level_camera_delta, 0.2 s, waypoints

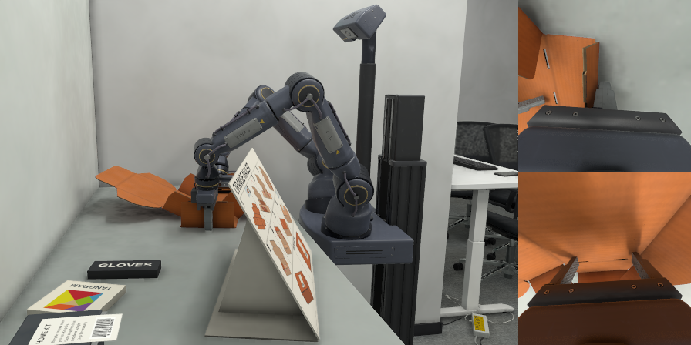R -134 403 1453, 0 76 -65, 100 0 0, 100. L -143 408 1310, 0 99 15, -3 15 -99, 0. Base. Camera 422, 0 19 98, 100 -1 0

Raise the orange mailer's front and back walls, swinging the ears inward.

R501511498501500499501 L500494507501500500500 B500500500
